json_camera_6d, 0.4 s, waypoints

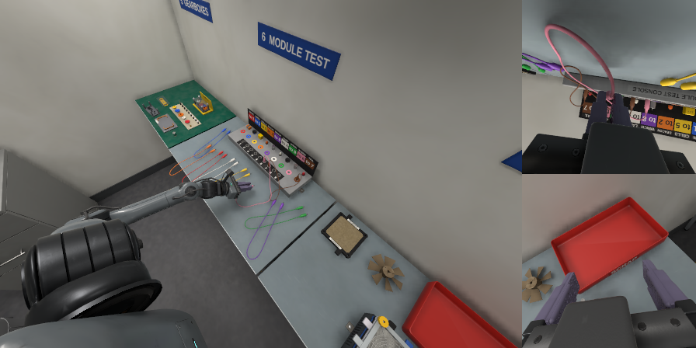R 501 509 342, 71 23 66, 27 78 -56, 94. L -62 61 861, 78 -2 63, -44 -73 52, 11. Base. Head 50 55. Camera 798, 0 -58 -82
{"right": {"position": [0.501, 0.509, 0.342], "rotation": [0.646, -0.577, -0.500, 0.269, 0.785, -0.559], "gripper": 0.094}, "left": {"position": [-0.062, 0.061, 0.861], "rotation": [-0.451, 0.682, 0.575, -0.442, -0.731, 0.521], "gripper": 0.011}, "base": [0.000, 0.000, 0.000], "head": [0.881, 0.956]}

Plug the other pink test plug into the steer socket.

{"right": {"position": [0.501, 0.508, 0.342], "rotation": [0.646, -0.577, -0.500, 0.268, 0.785, -0.559], "gripper": 0.094}, "left": {"position": [-0.033, 0.014, 0.814], "rotation": [-0.273, 0.931, 0.242, -0.619, -0.362, 0.697], "gripper": 0.000}, "base": [0.000, 0.000, 0.000], "head": [0.880, 0.956]}
